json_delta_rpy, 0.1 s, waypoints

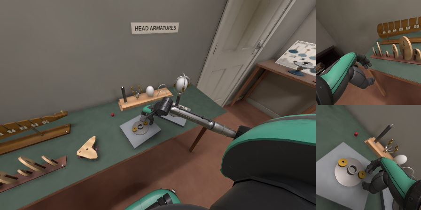R 487 -187 40, 0 1 -100, 97 23 0, 33, tips 16 22 124, 23 69 125, 7 71 125, -10 41 66, -21 39 60. L 279 576 103, 40 -3 -92, -67 -69 -27, 35, tips 15 -22 124, 24 -72 125, 6 -72 126, -10 -40 66, -22 -39 60. Base. Head -27 38. Camera 126 -40 547, 62 -36 -69, -45 -89 5

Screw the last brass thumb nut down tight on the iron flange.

{"right": {"position": {"x": 2.9, "y": 23.7, "z": 0.9}, "rotation": {"roll": 0.0, "pitch": 0.1, "yaw": -0.3}, "grip": 0.35, "thumb": {"thumb_x": 0.3, "thumb_y": 0.5, "thumb_z": 0.1}, "index": {"index_x": 0.0, "index_y": 1.0, "index_z": 0.0}, "middle": {"middle_x": 0.0, "middle_y": 0.8, "middle_z": 0.4}, "ring": {"ring_x": -0.1, "ring_y": 0.3, "ring_z": -0.1}, "little": {"little_x": 0.2, "little_y": 0.0, "little_z": 0.0}}, "left": {"position": {"x": 1.0, "y": -0.3, "z": -1.6}, "rotation": {"roll": -0.1, "pitch": 0.3, "yaw": 0.0}, "grip": 0.35, "thumb": {"thumb_x": -0.1, "thumb_y": 0.4, "thumb_z": 0.1}, "index": {"index_x": 0.0, "index_y": -0.1, "index_z": 0.0}, "ring": {"ring_x": -0.3, "ring_y": -0.1, "ring_z": -1.1}, "little": {"little_x": 0.3, "little_y": -0.4, "little_z": -1.5}}, "base": {"forward": 0.2, "left": 0.4, "turn_left": 0.0}, "head": {"pan": 0.5, "tilt": 0.0}}
